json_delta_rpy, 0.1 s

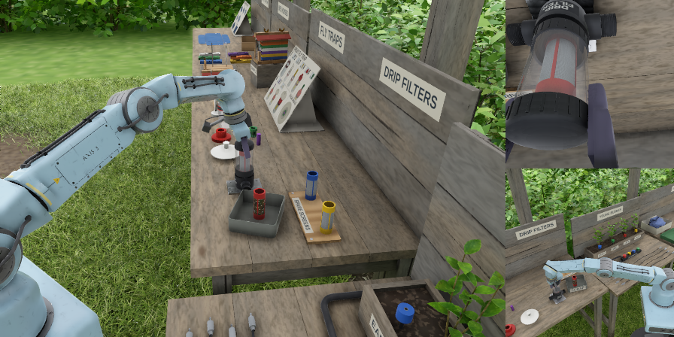R 805 28 136, 16 -13 -98, 63 78 0, 56. Camera -60 -641 669, 71 51 -49, 59 -81 1

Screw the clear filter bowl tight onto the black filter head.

{"arm": {"position": {"x": -0.7, "y": 1.7, "z": 0.0}, "rotation": {"roll": -0.1, "pitch": -0.1, "yaw": 2.9}, "grip": 0.96}}
